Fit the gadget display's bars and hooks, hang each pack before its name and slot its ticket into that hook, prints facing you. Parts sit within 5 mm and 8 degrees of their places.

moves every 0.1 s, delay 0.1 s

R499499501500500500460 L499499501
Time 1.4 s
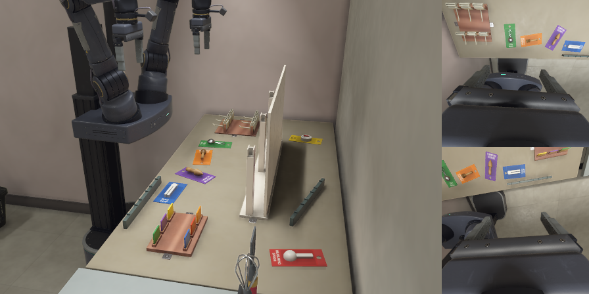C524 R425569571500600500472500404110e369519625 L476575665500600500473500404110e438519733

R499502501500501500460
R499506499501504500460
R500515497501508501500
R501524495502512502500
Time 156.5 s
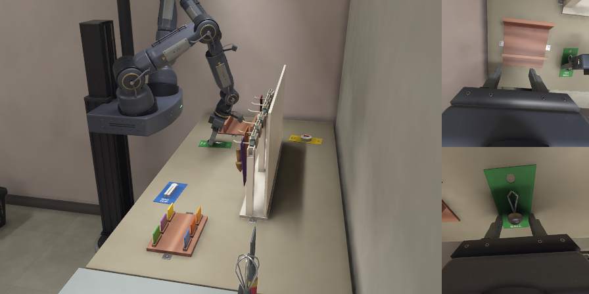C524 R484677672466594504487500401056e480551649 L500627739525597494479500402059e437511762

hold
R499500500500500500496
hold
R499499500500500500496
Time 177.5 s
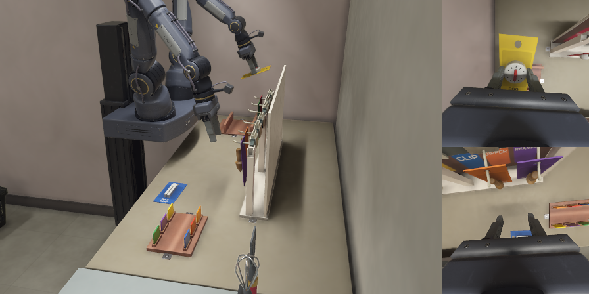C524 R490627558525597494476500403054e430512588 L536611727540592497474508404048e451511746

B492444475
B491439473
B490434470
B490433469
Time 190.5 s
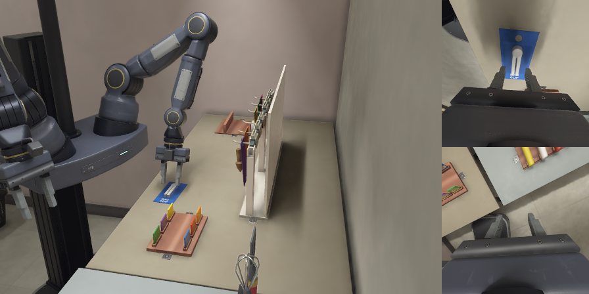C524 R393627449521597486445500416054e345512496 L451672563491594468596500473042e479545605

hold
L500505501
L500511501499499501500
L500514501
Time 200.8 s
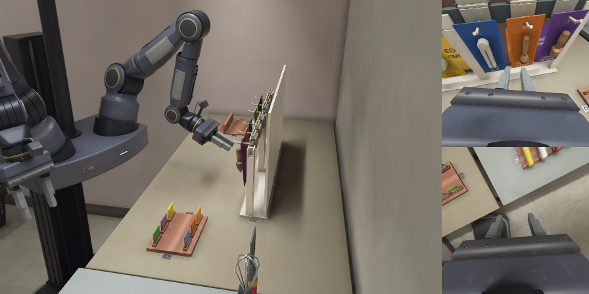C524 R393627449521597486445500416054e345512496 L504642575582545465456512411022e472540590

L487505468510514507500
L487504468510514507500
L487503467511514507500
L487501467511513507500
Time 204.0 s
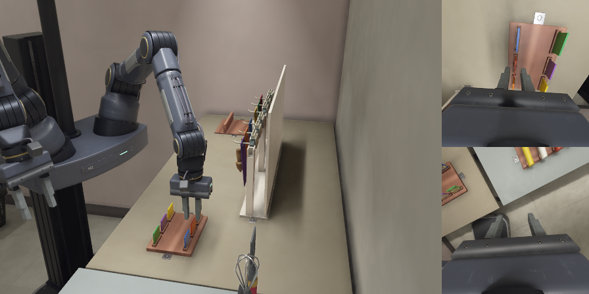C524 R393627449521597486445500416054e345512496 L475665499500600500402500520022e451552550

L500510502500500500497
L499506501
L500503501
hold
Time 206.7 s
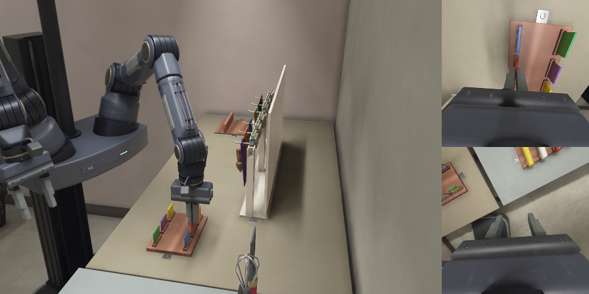C524 R393627449521597486445500416054e345512496 L476668499500600500402500520004e452554549

L507461507
L513453513
L517450518
L520451522
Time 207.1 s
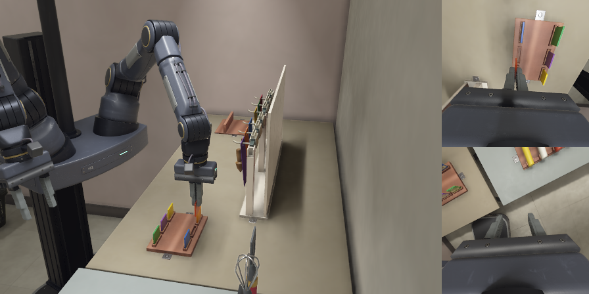C524 R393627449521597486445500416054e345512496 L479652503500600500402500520004e451544555

L521452525500500500500
L521455530
L520459533
L520461537
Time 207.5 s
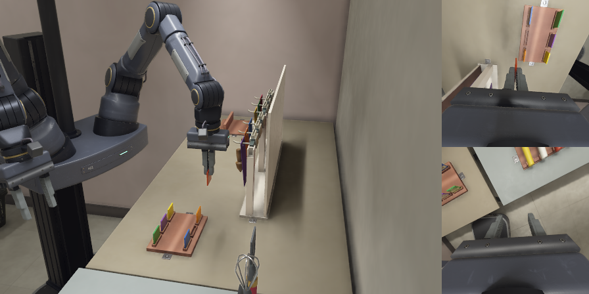C524 R393627449521597486445500416054e345512496 L488632513500600499402500520004e452533568

L519465540500500500500
L520466544
L520470546
L519473547
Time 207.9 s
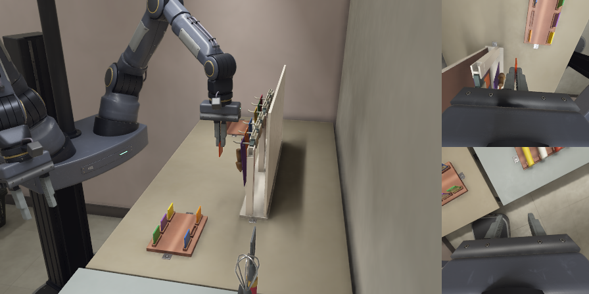C524 R393627449521597486445500416054e345512496 L497618530500600499402501521004e452524583

L518476549e494487531
L518478551500499499500
L518481551
L518482552
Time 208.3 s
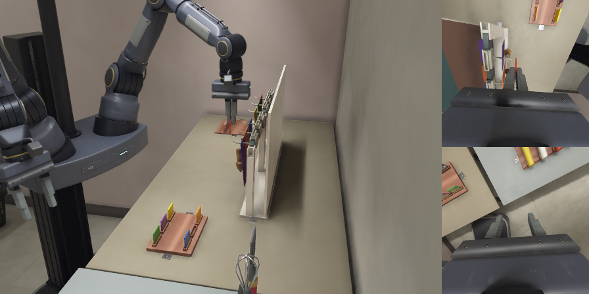C524 R393627449521597486445500416054e345512496 L505608550501600499402501520004e450519597

L517485552
L517487553
L517488554
L517490554
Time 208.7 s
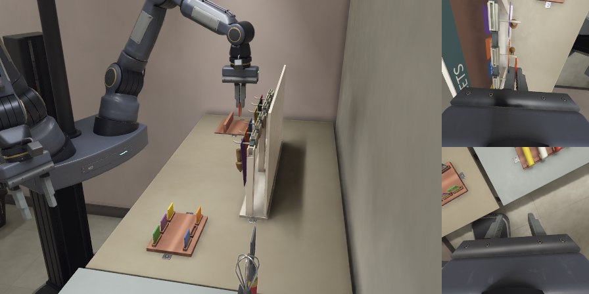C524 R393627449521597486445500416054e345512496 L512602572501600499402501520004e448516609

L517492554
L518493555500500499500
L517494555
L517496555
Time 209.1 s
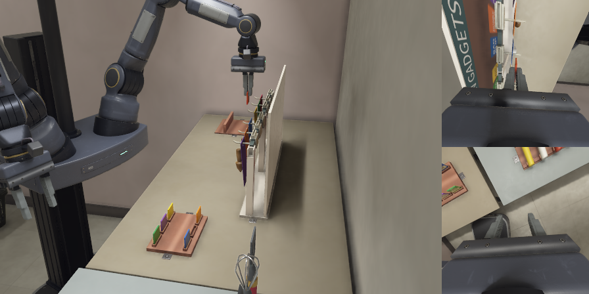C524 R393627449521597486445500416054e345512496 L520599595502600499402502520004e448516617

L517497554
L517498554
L517500553
L518501555
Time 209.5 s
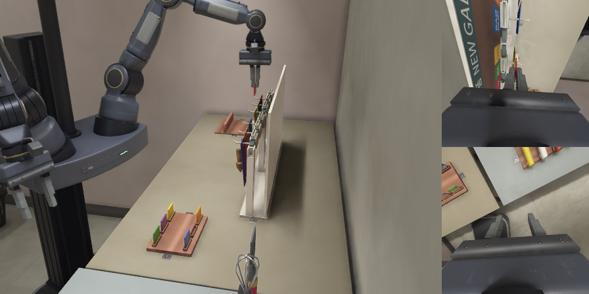C524 R393627449521597486445500416054e345512496 L527598617502600499402502520004e450518622

L519502554500500499500
L519503554
L519503553
L520504552501500499500
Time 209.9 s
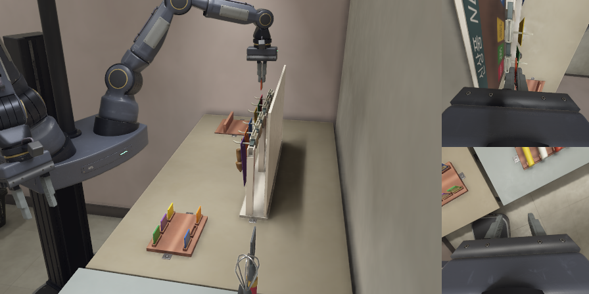C524 R393627449521597486445500416054e345512496 L536599640502600498402502520004e458524626

L521506552
L517509543
L513510533500501499500
L507511517
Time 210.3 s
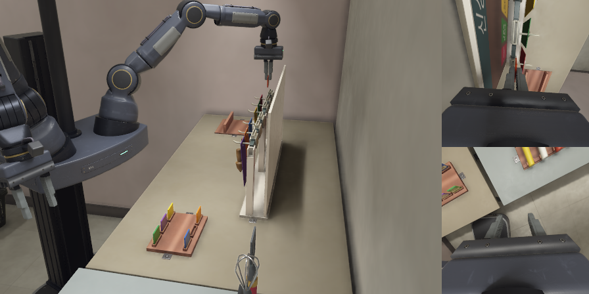C524 R393627449521597486445500416054e345512496 L544603659502600499402503520004e468535632

L503510506e506507499
L500507500
hold
hold
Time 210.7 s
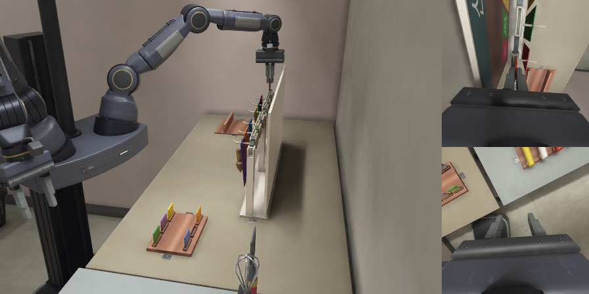C524 R393627449521597486445500416054e345512496 L545607662503600499402503521004e471539634

hold
hold
hold
L499498499
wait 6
L499500500
L499502500501499499500
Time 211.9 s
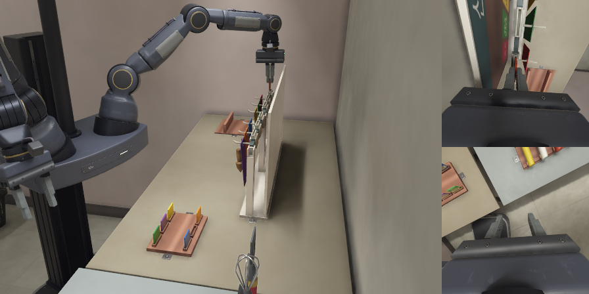C524 R393627449521597486445500416054e345512496 L545606662503600499402503521004e471539634

L499503500
L499504500
L499504500
L498505500
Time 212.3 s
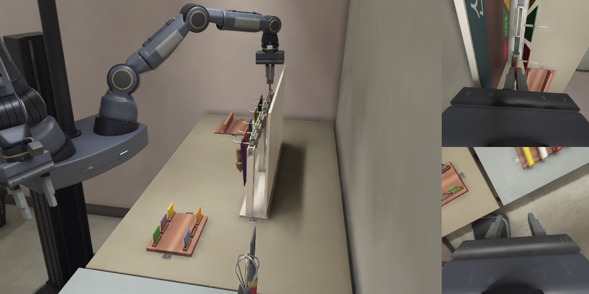C524 R393627449521597486445500416054e345512496 L546608662504600500402504520004e471539633

L497506500
L499499500500500500500
L499499501
hold
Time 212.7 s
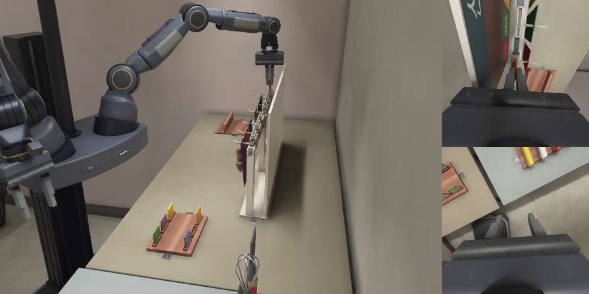C524 R393627449521597486445500416054e345512496 L545608662505600500402505520004e471538633

hold
hold
hold
L498500500
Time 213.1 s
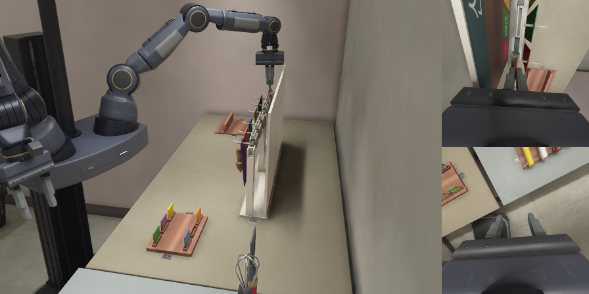C524 R393627449521597486445500416054e345512496 L546608662504600500402504520004e471539633

hold
L499501500
L500503500
L499504500
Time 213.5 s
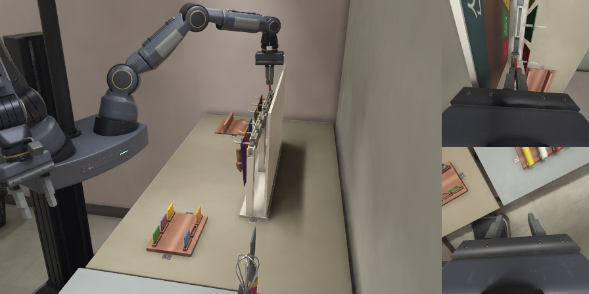C524 R393627449521597486445500416054e345512496 L545608662504600500402504520004e471538633

L498504500
L498503500
hold
hold
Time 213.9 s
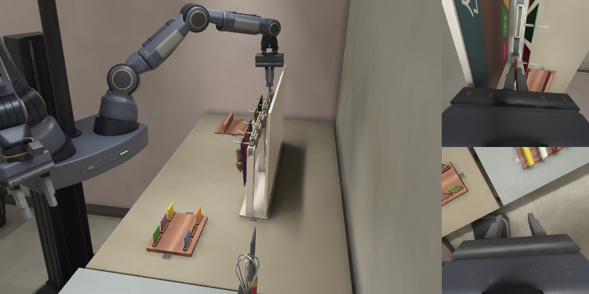C524 R393627449521597486445500416054e345512496 L545610662504600500402504520004e471539633

hold
L499500500500500500518
hold
hold
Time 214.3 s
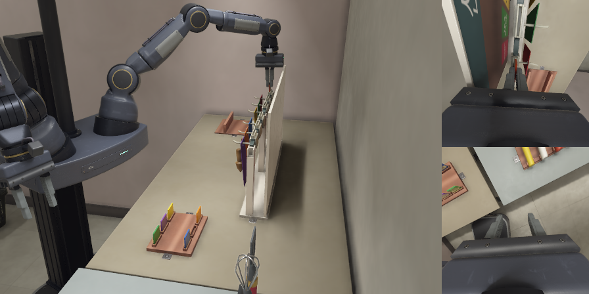C524 R393627449521597486445500416054e345512496 L545610662504600500402504520004e471539633

hold
hold
hold
L499496500
L498490500
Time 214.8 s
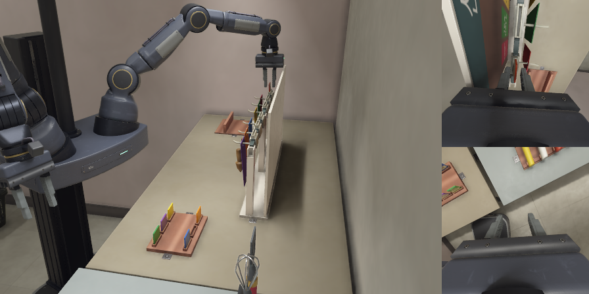C524 R393627449521597486445500416054e345512496 L545611662504600500402504520022e471539633

L497484499
L495480494
L491480486
L484485473500500501500
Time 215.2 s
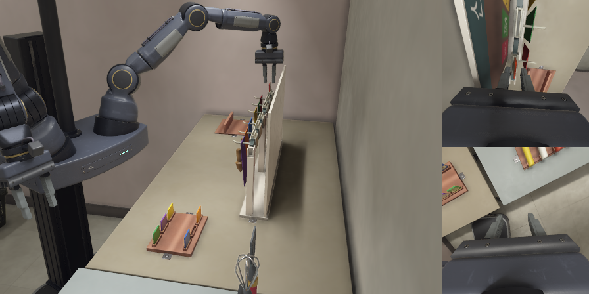C524 R393627449521597486445500416054e345512496 L545605661504600500402504520022e469537633

L478491462
L474495454500500501500
L471499451
L471503452500500501500
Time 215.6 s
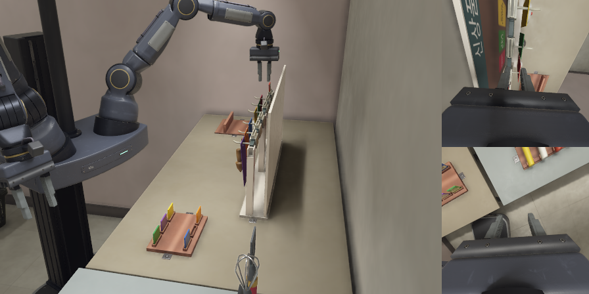C524 R393627449521597486445500416054e345512496 L537601647503600500402503520022e460527628

L471506454
L471508453499500501500
L471510454499500501500
L472512455
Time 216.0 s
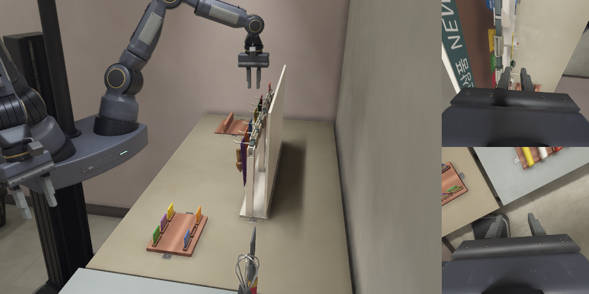C524 R393627449521597486445500416054e345512496 L525604627503600500402502520022e450518625

L472514455
L471515455
L471516455
L471517456
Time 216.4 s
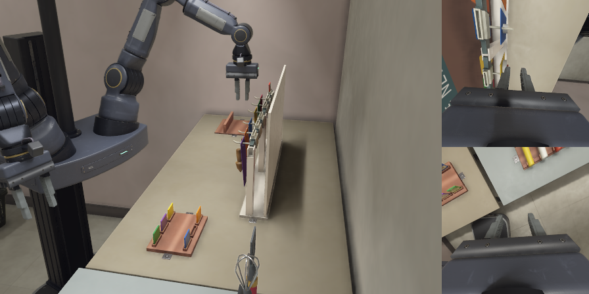C524 R393627449521597486445500416054e345512496 L513610607502600500402502520022e444515623

L472518457
L471519456
L472519457
L471520456
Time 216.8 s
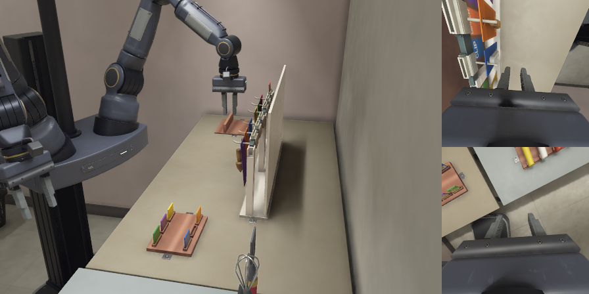C524 R393627449521597486445500416054e345512496 L502617589502600500402502520022e443514619

L472520458
L471521457
L471522457
L472522458
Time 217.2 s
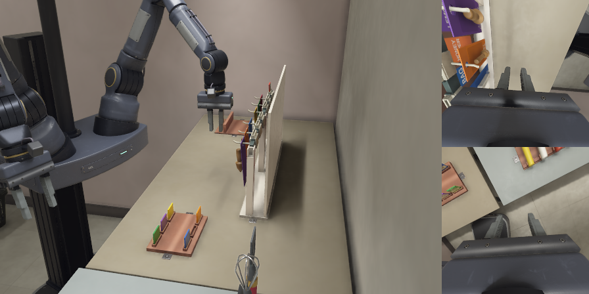C524 R393627449521597486445500416054e345512496 L490626571502600500402502520022e446515610

L472523457500501501500
L472522458
L473522459
L473523459
